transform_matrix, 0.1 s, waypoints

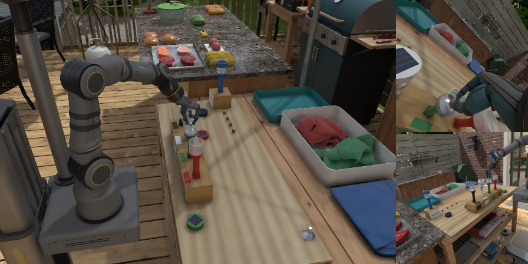R 391 229 250, -1 1 -100, 96 -27 -1, 5, tips 13 25 104, 13 48 106, 5 37 53. Base. Camera 225 -769 872, 16 82 -55, 98 -19 0
matrix: 0.268 0.963 -0.006 0.391 0.963 -0.268 0.006 0.229 0.004 -0.007 -1.000 0.250; gripper: 0.005; thumb: 0.013 0.025 0.104; index: 0.013 0.048 0.106; middle: 0.005 0.037 0.053
base: 0.000 0.000 0.000

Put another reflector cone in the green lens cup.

matrix: 0.268 0.964 -0.005 0.417 0.964 -0.268 0.006 0.204 0.004 -0.007 -1.000 0.270; gripper: 0.014; thumb: 0.013 0.017 0.104; index: 0.012 0.060 0.105; middle: 0.005 0.037 0.055
